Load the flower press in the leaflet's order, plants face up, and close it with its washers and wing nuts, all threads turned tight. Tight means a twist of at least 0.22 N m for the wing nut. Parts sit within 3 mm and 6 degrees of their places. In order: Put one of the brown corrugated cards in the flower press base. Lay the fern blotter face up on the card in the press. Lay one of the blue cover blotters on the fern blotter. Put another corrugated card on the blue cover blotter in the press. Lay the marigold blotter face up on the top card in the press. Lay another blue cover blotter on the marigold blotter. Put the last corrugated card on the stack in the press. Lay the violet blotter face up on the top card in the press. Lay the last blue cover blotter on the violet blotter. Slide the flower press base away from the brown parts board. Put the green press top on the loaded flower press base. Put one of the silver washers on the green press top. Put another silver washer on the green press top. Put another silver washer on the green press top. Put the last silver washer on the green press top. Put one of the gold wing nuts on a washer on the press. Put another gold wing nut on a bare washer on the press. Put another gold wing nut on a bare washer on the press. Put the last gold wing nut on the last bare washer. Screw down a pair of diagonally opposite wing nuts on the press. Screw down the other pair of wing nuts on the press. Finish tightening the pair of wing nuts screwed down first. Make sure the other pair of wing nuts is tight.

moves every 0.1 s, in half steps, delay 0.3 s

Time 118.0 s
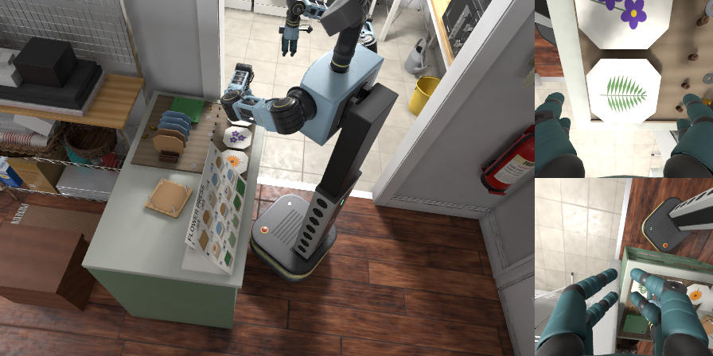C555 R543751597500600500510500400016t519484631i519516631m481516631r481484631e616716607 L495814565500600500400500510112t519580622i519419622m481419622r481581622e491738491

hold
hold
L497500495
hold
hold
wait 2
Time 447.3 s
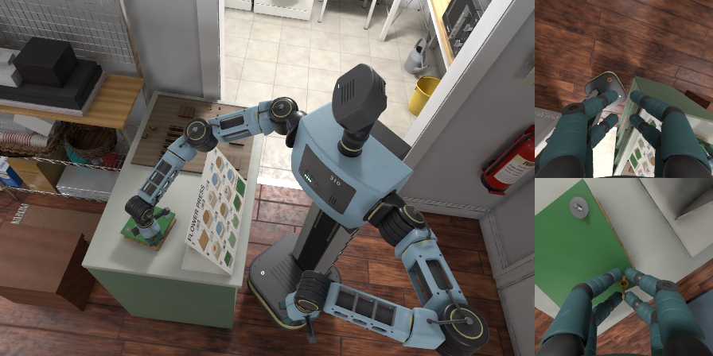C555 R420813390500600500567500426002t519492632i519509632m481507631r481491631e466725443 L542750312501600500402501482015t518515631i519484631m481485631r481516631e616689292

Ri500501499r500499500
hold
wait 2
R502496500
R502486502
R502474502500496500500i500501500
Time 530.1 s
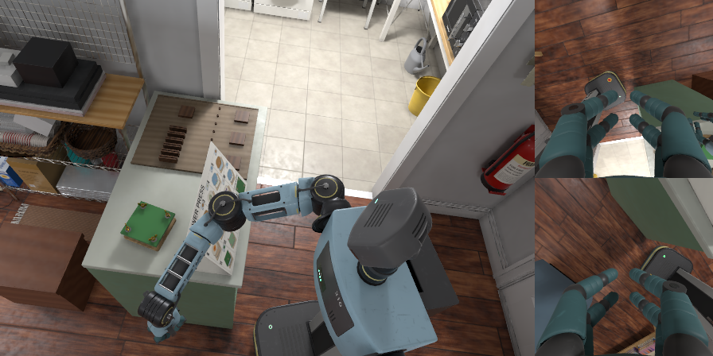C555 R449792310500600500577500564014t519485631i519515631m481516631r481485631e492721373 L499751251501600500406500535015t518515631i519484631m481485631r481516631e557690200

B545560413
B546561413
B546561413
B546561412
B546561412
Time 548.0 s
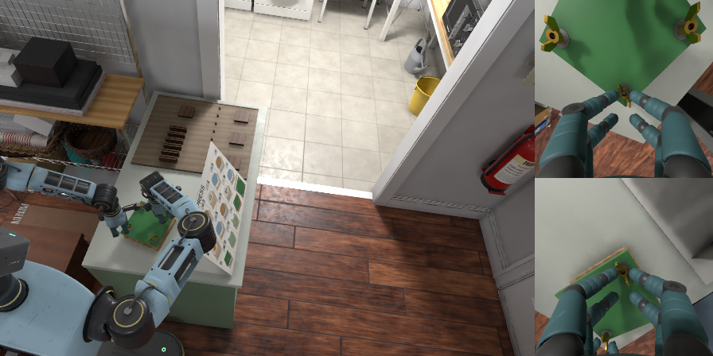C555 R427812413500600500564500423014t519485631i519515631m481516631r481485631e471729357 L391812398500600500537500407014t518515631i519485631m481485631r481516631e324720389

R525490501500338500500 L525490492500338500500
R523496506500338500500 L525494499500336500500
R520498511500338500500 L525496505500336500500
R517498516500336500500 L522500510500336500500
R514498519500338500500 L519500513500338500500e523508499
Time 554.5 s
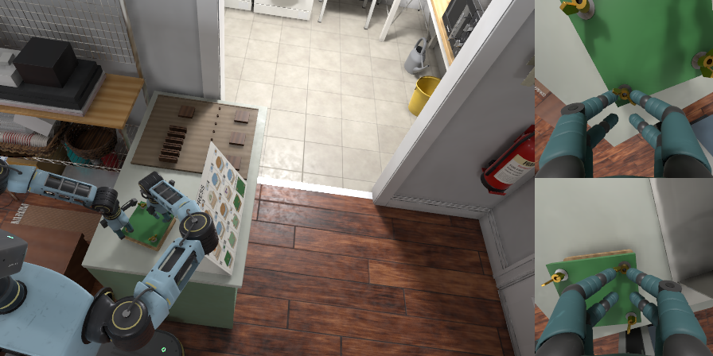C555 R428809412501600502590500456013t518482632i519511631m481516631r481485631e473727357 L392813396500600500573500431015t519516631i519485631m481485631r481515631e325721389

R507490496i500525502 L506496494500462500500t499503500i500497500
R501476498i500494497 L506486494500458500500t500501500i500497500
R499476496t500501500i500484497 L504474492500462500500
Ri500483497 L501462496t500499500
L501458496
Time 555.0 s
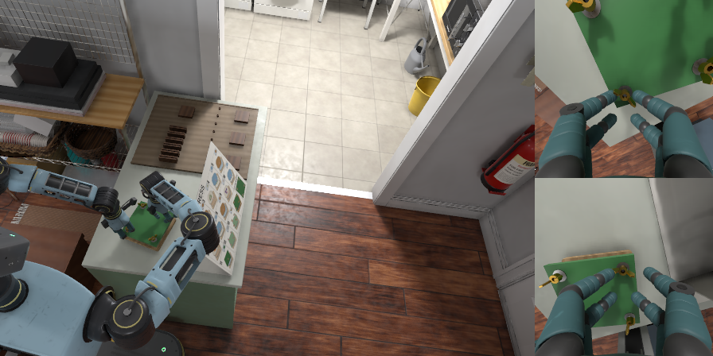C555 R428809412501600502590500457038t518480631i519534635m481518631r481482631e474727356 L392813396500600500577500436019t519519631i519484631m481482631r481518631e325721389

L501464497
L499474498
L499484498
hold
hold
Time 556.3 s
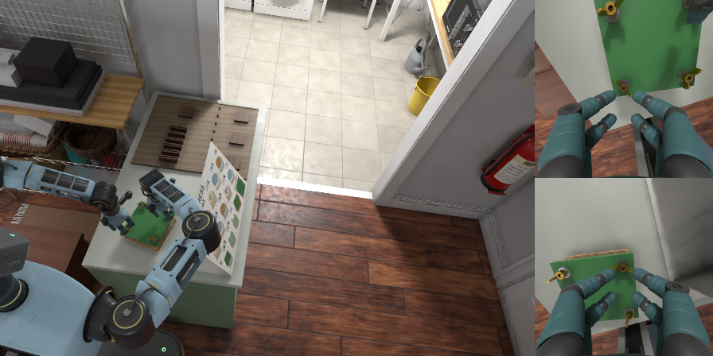C555 R428806412501600502590500457021t518482631i519519632m481518631r481482631e475725356 L393805396500600500588500452021t518518631i519481631m481482631r481518631e324718389

R500510494496502501500t500501499i500498499m500499500 L499508496t500499500m500501500r500499500
R501518489495498504500t500508498i500487496m500490497r500511497 L501518496500502500500t500493497i500509497m500511496r500489496
R505520488495468504500t500503500i500497500m500497501r500503501 L501520496501498502500t500497500i500503501m500503500r500497500
R512516490496432501500t500509497i500486495m500487495r500514495 L501518496501492502500t500492498i500511497m500512496r500488496
R517508495498404501500t500498501i500503501m500502501r500497501 L501510497500488500500t500502501i500498501m500498501r500502501
R518506497500398500500 L501506498500486500500t500502501m500496501r500504501
R513508496500422500500m500506503 L501508498m500494502r500506502
R507514496500454500500 L499512498i500498501
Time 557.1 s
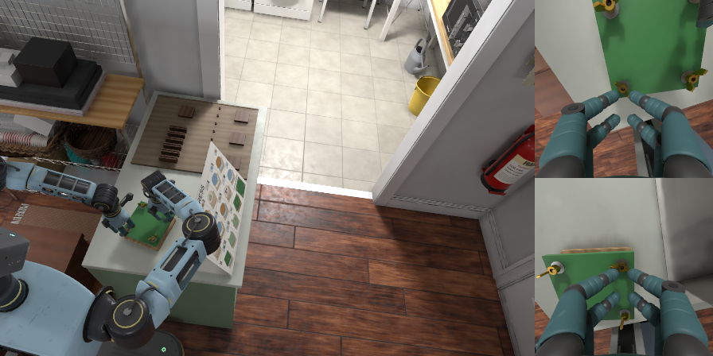C555 R429809411500600499595500469008t518487630i519512630m481512630r481488630e475727356 L393808395500600500588500453010t518513630i519487630m481488630r481512630e325719389

R503520497i500502501 L499520496
R499524498500500500500 L498524499500506500500
R491522499500544500500 L494522502500544500500
R483516499502592499500 L488516508502588499500
R480510502502628499500 L485510511501624498500
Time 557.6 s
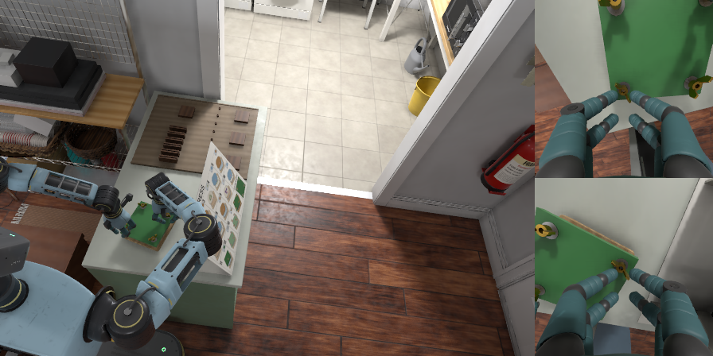C555 R432811411500600498599500515014t518485631i519515631m481515631r481485631e475728355 L394809395500600500591500459015t518515631i519485631m481485631r481515631e326720389

R478506505500646500500 L486504515499640498500e498494501
R480502510500652500500 L489502520500646500500e498490501
R484500515500654500500t501502500 L494500523500648500500e504494501
R487500519500654500500 L501500523500650500500e506500500
R492500521500656500500 L505500522500650500500e511500501
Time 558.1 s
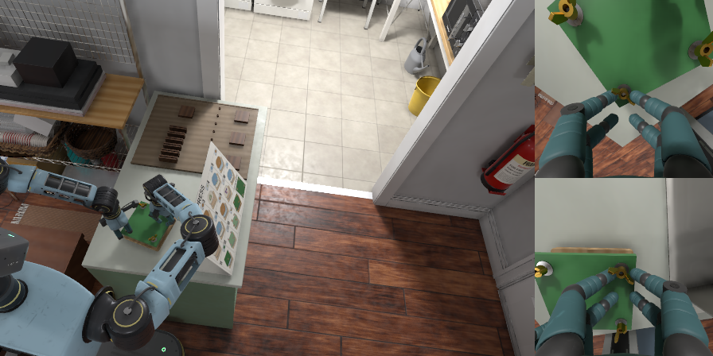C555 R429814411499600499592500460017t518483631i519516631m481515631r481485631e473730356 L392813397500600500555500417015t518515631i519484631m481485631r481515631e325721389

R498500521500656500500e478504509 L508500520500650500500
R502500520500644500500t501502499 L512500517502638499500i500501500
R503498510500580500500 L507498508502576499500
R501496498500502500500 L499496498500500500500t500499499
R502490485502428499500 L494492487500426500500
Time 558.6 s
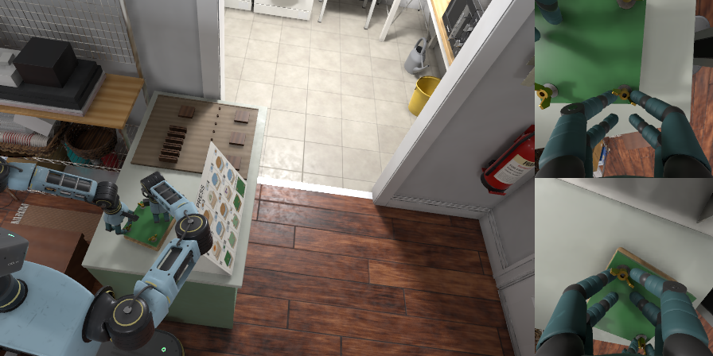C555 R426815415499600500511500401016t519484632i519516631m481515631r481484631e469732357 L391813401500600500459500409016t518516631i519484631m481485631r481515631e326720389

R503486476502380499500 L492486480500380500500
R506482473500354500500 L492482475500354500500
R509480474500342500500t499500500 L496480472500344500500
R514480479500338500500 L502480472500340500500
R519482481500338500500 L507482475500338500500e504494501
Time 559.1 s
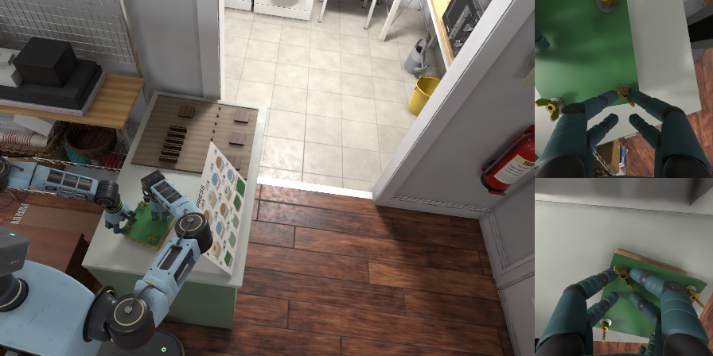C555 R426814415499600500508500400014t519485631i519516631m481515631r481484631e470731357 L392812402500600500457500409014t518515631i519485631m481485631r481515631e326720389

R522486485500338500500t500499501 L514488477500336500500e511494501
R524490490500338500500 L517492480498336501500
R524494497500338500500t500499500 L520496483498336501500
R525498501500338500500 L523498487498338501500
R523498506500336500500 L525498492500338500500
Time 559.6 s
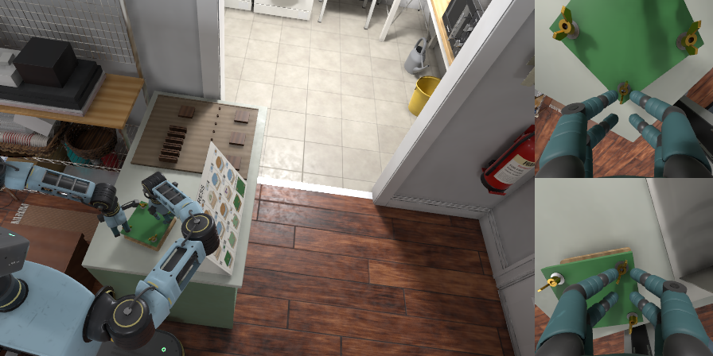C555 R428811412499600499587500451014t518486631i519516631m481515631r481484631e474728356 L392809397500600500550500414014t518515630i519485631m481485631r481515631e324718389

R520500511500338500500 L525498499500338500500
R517500514500344500500 L522500504500344500500
R513504515500352500500 L521504506501352502500
R509514514500370500500 L517514509501370502500e520512498
R505526511500398500500 L511524509500398500500
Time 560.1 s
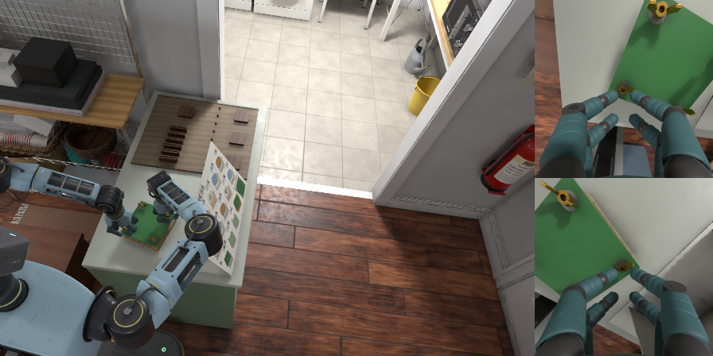C555 R433810412500600499576500564015t519485631i519516631m481515631r481484631e476727355 L396808395500600500598500518014t518515630i519485631m481485631r481515631e328720389

R502528501501476498500 L502526501500476500500
R501526489501556498500t499499501e496508499 L494522494500556500500
R495514483502618499500e500502500 L486512488500618500500t500500501
R489506478500646500500 L479506486502648499500
R483500478500658500500t500501500 L476502489501658497500
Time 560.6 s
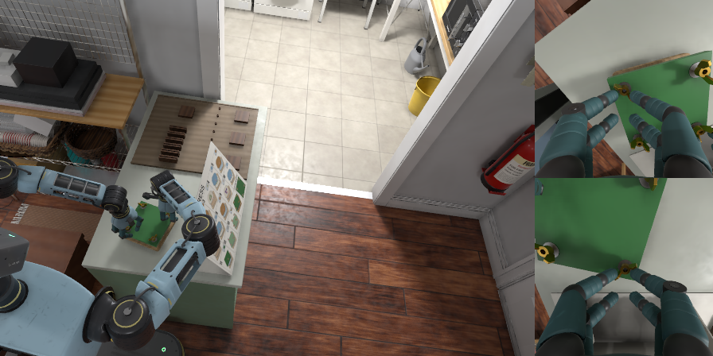C555 R435813415501600499509501600016t519484631i519516631m481515631r481484631e474729356 L399812397500600500557500582014t519515631i519485631m481485631r481515631e331723389

R480500481500662500500 L473500494499662498500
R475500487500664500500 L473500500500664500500
R475500493500664500500 L475500506500664500500
R475498499500662500500 L476500511500664500500
R476498503500662500500 L482500516500664500500e492492500
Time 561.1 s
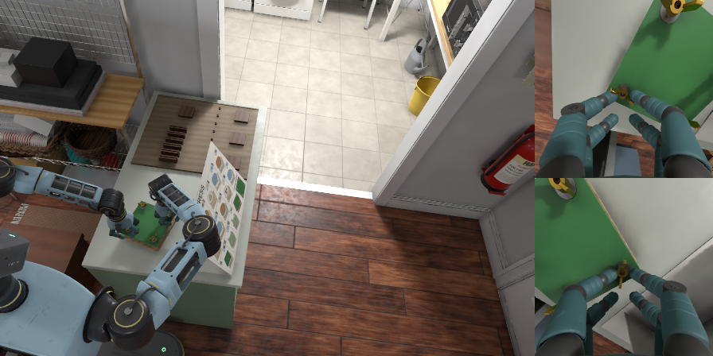C555 R434814412501600499578500563016t518484631i519516631m481515631r481484631e475729355 L397813395500600500599500516016t519516632i519484631m481485631r481515631e328722389

R478498509500664500500t501501499 L486500521500664500500e498492501
R481500512500664500500 L491500524500662500500t500499499e498492501
R486500517500664500500e476506510 L497500524500662500500e503496503
R489500520500664500500e476504510 L503500524500664500500
R497498524500664500500 L509498522500664500500
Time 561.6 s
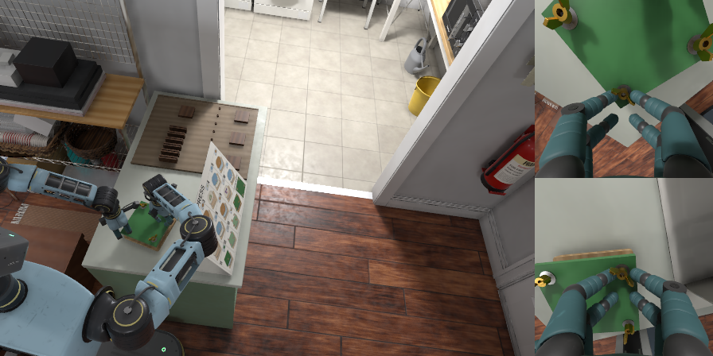C555 R428814412499600499586500449016t518484632i519516631m481515631r481484631e472731356 L391813397500600500548500412015t519516632i519484631m481485631r481515631e326720389

R501498523500650500500 L512500519500652500500
R502498512500586500500t501502500 L507498508500586500500
R501496498502506499500 L501496498500506500500
R502492485502430499500 L494492487500430500500
R503486476502380499500 L492486480500380500500
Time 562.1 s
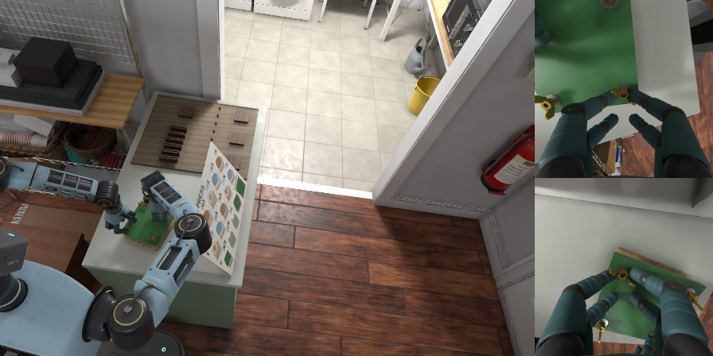C555 R426815416499600500503500400016t519484631i519516631m481515631r481484631e468732358 L391813402500600500453500412015t519516631i519484631m481485631r481515631e327720389

R507482475500354500500 L492482475500354500500e492488500
R509480474500342500500t499500500 L496480472501342502500
R514480477500340500500 L502480472501340502500
R519482480500338500500 L506482473500338500500
R522486485500338500500t500499500 L513488475500338500500t500501500
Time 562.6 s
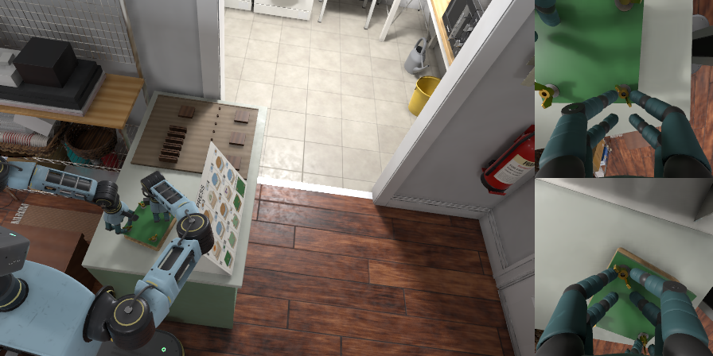C555 R426813414499600500528500404015t520485631i519516631m481515631r481484631e470731357 L391812401500600500476500403014t519515631i519485631m481485631r481515631e325719389

R524490490500338500500 L517492480500336500500e511500501
R524494497500338500500 L520496483500336500500
R526496502500338500500 L524496489500338500500
R523498507500336500500e499494502 L525498494500338500500
R520500511500338500500 L525498501500338500500
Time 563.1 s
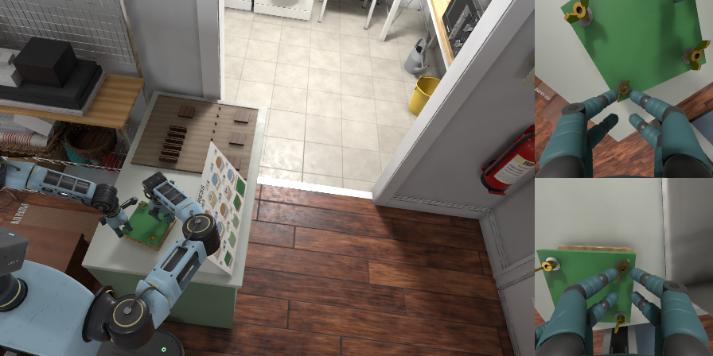C555 R429810411499600499596500471015t519485631i519516631m481515631r481484631e475728355 L392809396500600500568500427015t519515631i519485631m481485631r481515631e325718389

R517502514500344500500 L522502504500344500500
R513506515500352500500 L519504507500352500500
R509516516500370500500t499500500 L516514510500370500500
R506524513502390499500 L514522510500390500500
R503524510501426498500 L509522508500426500500
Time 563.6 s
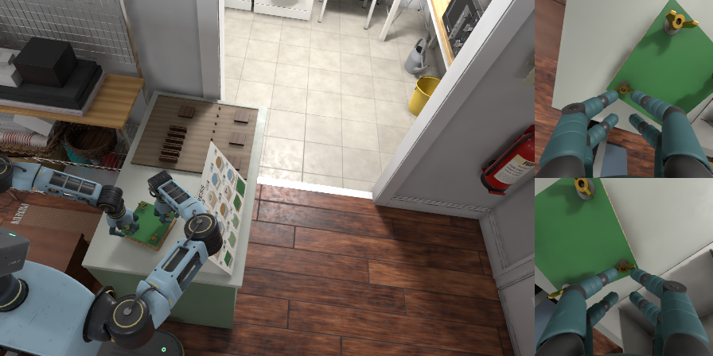C555 R434810413500600499561500579015t519485631i519516631m481515631r481484631e476727355 L397809395500600500592500538015t519516631i519485631m481485631r481515631e329719389

R502516506501458498500
L500504500500484500500
R501500497500494500500 L499500498
hold
hold
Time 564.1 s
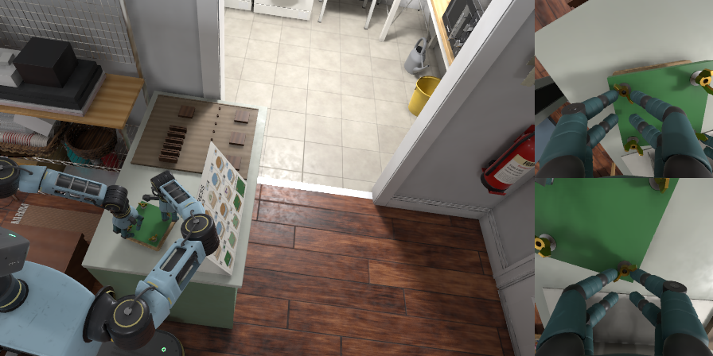C555 R435813416501600500498500600016t519484631i519516631m481515631r481484631e473729356 L400812397500600500548500588015t519516631i519485631m481485631r481515631e332723389

hold
hold
hold
hold
hold
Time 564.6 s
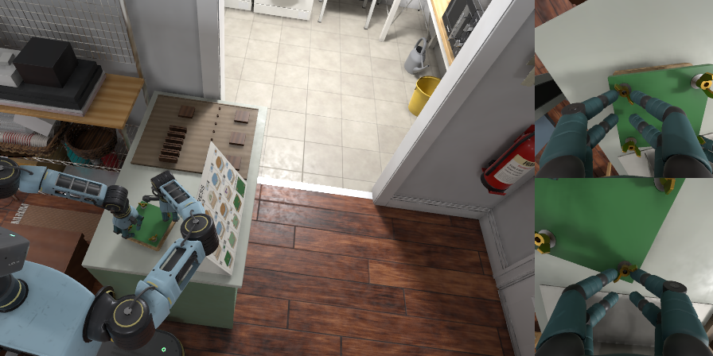C555 R435813416501600500495500600016t518484631i519516631m481515631r481484631e473729356 L400812397500600500546500589015t519516631i519485631m481485631r481515631e332723389

Rt500501500
R499500498500506500500 L499500496500504500500
R500504492500544500500 L496504493500544500500
R500506485500590500500 L490508488500592500500
R495506478500628500500 L485508486500632500500e492494500
R491504478500648500500 L481504485500652500500e490490501
R485502478500656500500 L476500489502660499500t500499500e488488502
R481500481500660500500 L473500494500662500500e482486501
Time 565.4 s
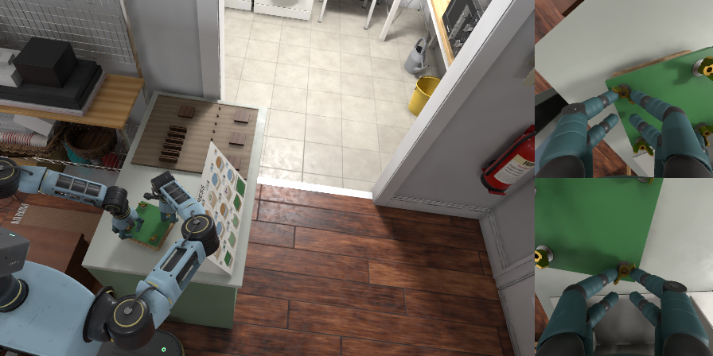C555 R435814415501600499514501599015t519485631i519516631m481515631r481484631e474730356 L399813397500600500561500579015t519516631i519485631m481485631r481515631e332723389

R477498486500660500500 L473500502500662500500
R477498493500660500500 L475500506500664500500
R475498499500660500500e485502507 L477500513500664500500
R476500503500660500500 L480500517500664500500
R477500507500660500500 L486500521500664500500t500499500
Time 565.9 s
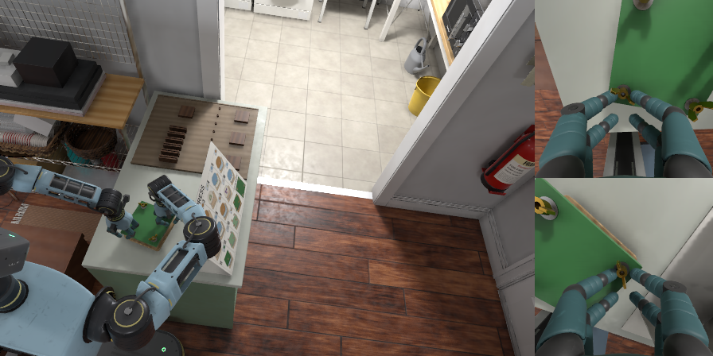C555 R432815411500600499596500528016t518484631i519516631m481515631r481484631e475730355 L395813395500600500597500474016t519516631i519484631m481485631r481515631e329720389

R480500510500660500500 L490500522500664500500
R486498517500660500500 L497500524500664500500
R489500520500660500500 L503500524500662500500t499499500
R494500523500660500500 L509500522500664500500
R498500521500652500500t501501499 L512498519500654500500
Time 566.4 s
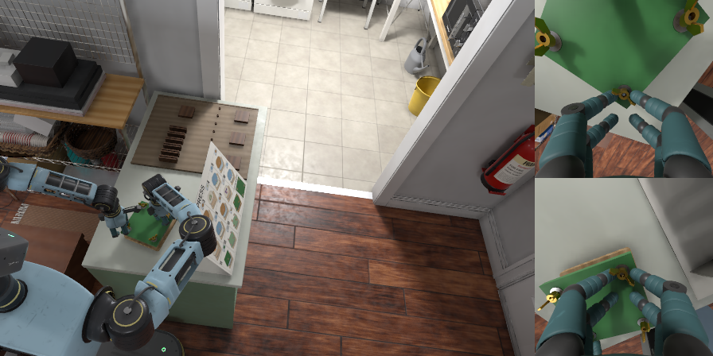C555 R427815412499600499570500428016t518484631i519516631m481515631r481484631e472731356 L391813399500600500519500402015t519516631i519484631m481485631r481515631e326719389

R502498512500590500500t501501499 L507498510500594500500t500499500e513498500
R502496499500514500500 L502496499500514500500
R502492487500436500500 L495492489500436500500
R504486478500384500500 L492486480500384500500
R506482473500356500500 L492482475500356500500
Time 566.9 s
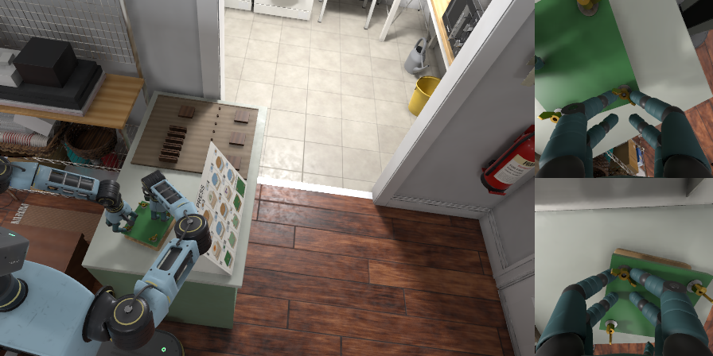C555 R426815417499600500486500401015t519485631i519516631m481515631r481484631e468733357 L392813403500600500433500426015t518516631i519484631m481485631r481515631e327720389

R511480474500344500500 L496480472500344500500
R516480478500340500500t500500501 L500482473500340500500t500501500e498490501
R519482481500338500500 L507482475500338500500e504488501
R523486487500338500500 L512486477500338500500
R524490490500336500500 L517490480498336501500
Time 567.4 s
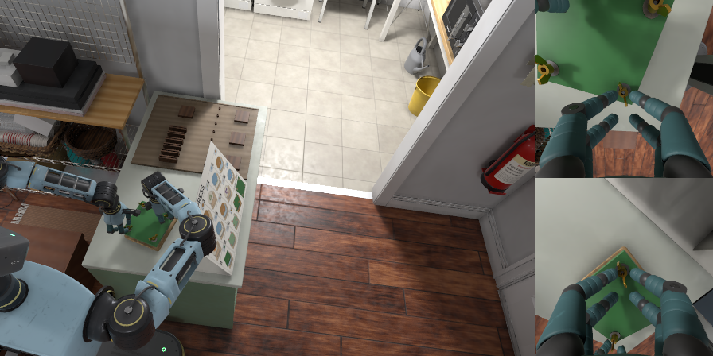C555 R428812413499600499562500421015t519485630i519516631m481515631r481484631e472731356 L391811399500600500506500400014t518515631i519485631m481485631r481515631e325718389

R524494497500336500500 L519496481498336501500
R524496503500336500500 L523498487498336501500
R522498510500338500500e499492503 L523498493501338502500
R521500514500338500500e495492504 L525498499501338502500
R517502516500344500500 L524500503500344500500
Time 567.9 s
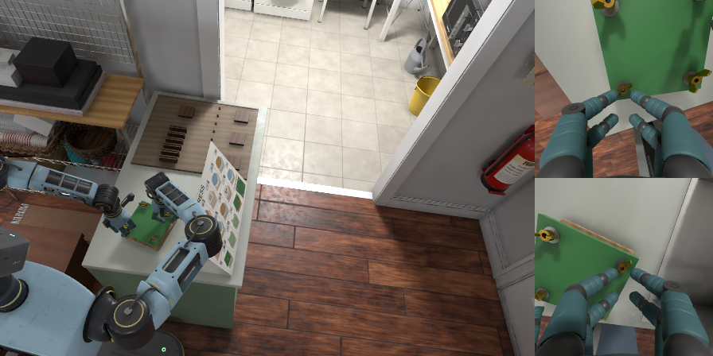C555 R432810411500600499600500509015t519485631i519516631m481515631r481484631e476729355 L394809396500600500587500451015t518516631i519485631m481485631r481515631e327717389

R514504517500352500500t499500500 L521504506500352500500
R509514516500368500500 L517514509500368500500e520514498
R504524513500392500500t499499500 L512524511500392500500e520514498
R502528501499466498500t499499500 L503526503500466500500
R501526489501548498500 L494522494502548499500
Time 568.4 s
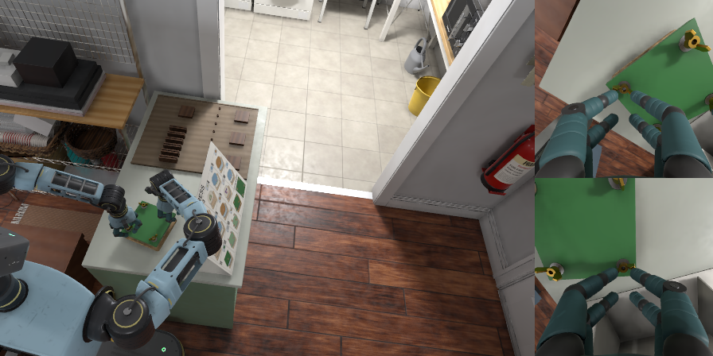C555 R435810415501600499530500595015t519485631i519516631m481515631r481484631e476727355 L399809396500600500579500562015t518516631i519485631m481485631r481515631e330719389

R497514482501614498500 L485512486502614499500
R490506476502646499500 L480506483502646499500
R484502476500658500500 L476502489500658500500t500499500
R481500479500662500500 L475502493500662500500
R477500486500662500500 L473500500500662500500
